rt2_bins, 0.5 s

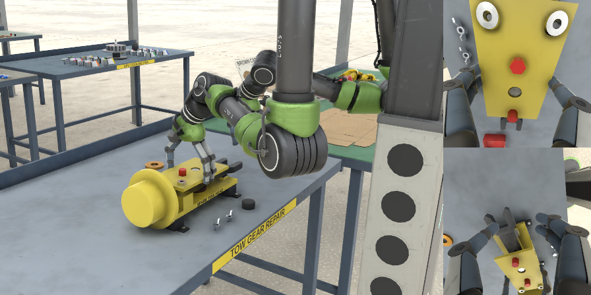R 368 -138 133, -1 0 -100, -97 26 0, 61, tips 0 -40 145, 12 38 146, -12 38 146. L 418 60 100, 0 0 -100, 100 0 0, 104, tips 0 59 145, 12 -62 147, -12 -62 147. Base. Camera -292 1001 565, 52 -79 -32, -84 -55 2

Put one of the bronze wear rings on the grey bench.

0 128 128 128 128 128 128 132 128 128 128 128 128 128 128 128 128 129 128 136 128 128 128 73 128 128 128 128 128 128 128 128 128 128 128 128
